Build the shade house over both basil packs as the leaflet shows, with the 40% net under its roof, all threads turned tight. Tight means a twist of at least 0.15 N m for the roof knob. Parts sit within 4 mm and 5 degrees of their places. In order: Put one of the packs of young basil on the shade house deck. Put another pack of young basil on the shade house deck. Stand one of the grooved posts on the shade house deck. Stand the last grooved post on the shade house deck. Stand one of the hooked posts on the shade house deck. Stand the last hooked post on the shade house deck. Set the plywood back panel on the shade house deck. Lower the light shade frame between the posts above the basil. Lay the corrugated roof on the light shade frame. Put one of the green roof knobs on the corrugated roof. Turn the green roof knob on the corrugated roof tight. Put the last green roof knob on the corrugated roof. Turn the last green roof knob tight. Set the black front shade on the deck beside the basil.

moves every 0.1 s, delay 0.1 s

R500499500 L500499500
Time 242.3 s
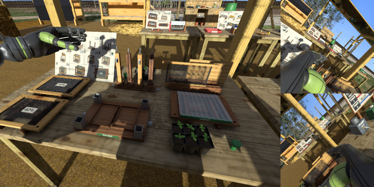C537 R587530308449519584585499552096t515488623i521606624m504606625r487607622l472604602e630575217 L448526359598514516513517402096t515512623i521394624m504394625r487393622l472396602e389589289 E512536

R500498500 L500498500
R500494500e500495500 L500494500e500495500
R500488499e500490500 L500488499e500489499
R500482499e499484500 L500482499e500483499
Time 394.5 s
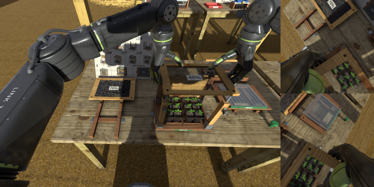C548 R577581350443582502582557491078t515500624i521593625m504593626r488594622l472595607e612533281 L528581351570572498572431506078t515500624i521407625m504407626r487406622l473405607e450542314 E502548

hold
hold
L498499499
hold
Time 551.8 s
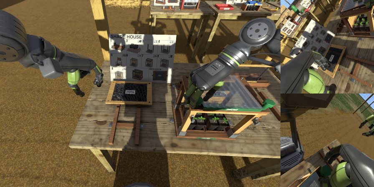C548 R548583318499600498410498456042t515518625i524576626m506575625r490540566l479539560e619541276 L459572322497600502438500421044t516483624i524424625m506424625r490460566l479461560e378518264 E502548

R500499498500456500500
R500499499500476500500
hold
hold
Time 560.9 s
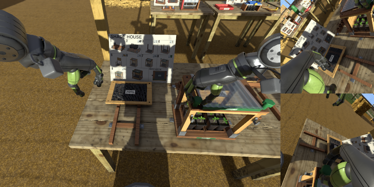C548 R547584319499600498408500539023t515527624i524564625m506566624r490540565l479539558e625539262 L459572322497600502438500421044t516483624i524424625m506424625r490460566l479461560e378518265 E502548

Rt502522493r500500497l501501497
Rt502523492i499492498m500489496r500500497
Rm500488496r500500497l500500498
Rr500500497l500500498
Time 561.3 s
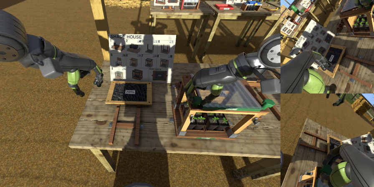C548 R547584319499600498408500539019t515529624i523561624m506565624r490540561l479540555e625539262 L459572322497600502438500421044t516483624i524424625m506424625r490460566l479461560e378518265 E502548

Rm500489496l500500498
R499499500500509500500r500501497l500501498
R499499500500526499500
R499498500500538499500
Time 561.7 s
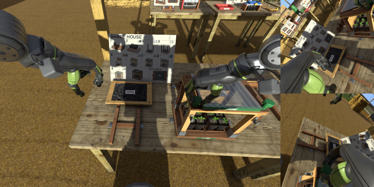C548 R547584319499600498412500548019t515529624i524561624m506565624r490541558l479540552e626539262 L459572322497600502438500421044t516483624i524424625m506424625r490460566l479461560e378518264 E502548

R500498501500542499500r499501499l500501499
R500498501500543499500
R500498501500543499500e491483513
R501498501500542499500t501523492r500502499
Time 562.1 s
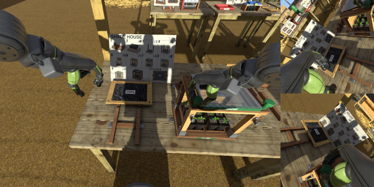C548 R547584320499600498457502590019t515529624i524561624m506565625r490542557l478541551e626537261 L459572322497600502438500421044t516483624i524424625m506424625r490460566l479461560e378518265 E502548

R502498501501543499500
R502498501500543499500e475475530
R502498501500543499500
R502499500500543499500
